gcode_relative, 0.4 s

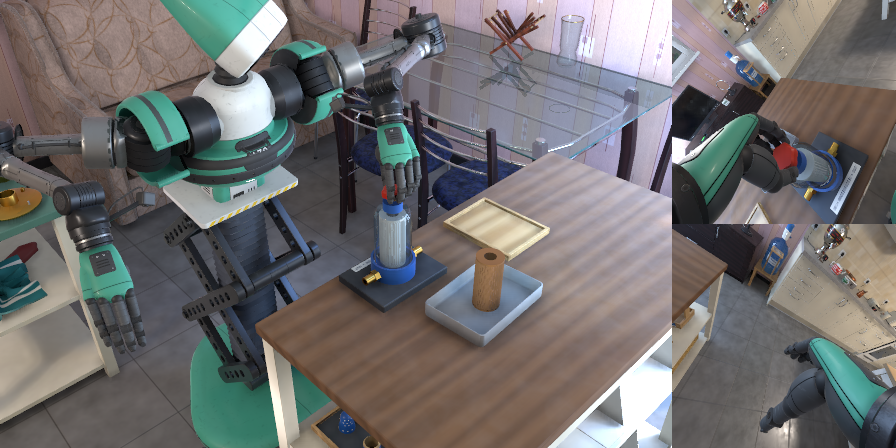R 370 -449 210, 0 1 -100, 97 -25 0, 96, tips 15 -12 123, 21 106 124, 4 106 125, -13 107 122, -28 104 102. L 417 124 232, 0 0 -100, -87 49 1, 35, tips 16 -22 124, 21 -71 126, 4 -73 125, -13 -65 121, -28 -67 109. Base. Camera 1259 -701 968, -64 52 -57, 65 76 -5

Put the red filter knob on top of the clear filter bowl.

T2 G91 G1 X-1.1 Y3.1 Z-0.1 A0.1 B-0.3 C-40.6 S20.0
